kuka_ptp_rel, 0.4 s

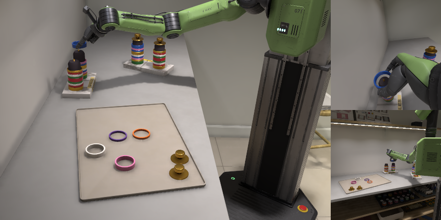R joints 24 60 72 -100 136, 408 -742 980, 34 -58 -74, -87 -50 0, 36, tips 15 11 125, 15 81 126, 6 44 68, -10 41 61. Torso joints 657. Base. Camera 1401 349 1450, -74 -49 -47, -57 82 5

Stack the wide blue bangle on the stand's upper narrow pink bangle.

PTP_REL {A1 0.30, A2 -0.04, A3 -0.59, A4 0.14, A5 -0.10}
GRIP(21.2)
